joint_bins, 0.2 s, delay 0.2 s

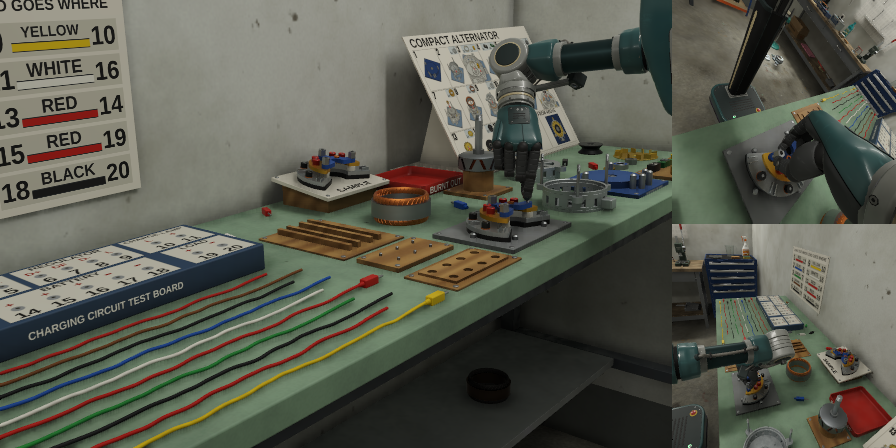R joints 53 59 -59 72 106 -99 -113, 465 -337 61, -1 0 -100, -56 83 0, 2, tips 15 35 124, 16 58 125, 7 45 62, -11 43 56, -22 42 51. Torso joints 765. Base. Camera -178 815 368, 66 -71 -27, -74 -67 -4

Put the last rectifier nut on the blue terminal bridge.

127 129 128 130 128 129 129 0 128 128 128 128 128 128 128 128 128 128 128 128 128 128 128 128 128 128 128
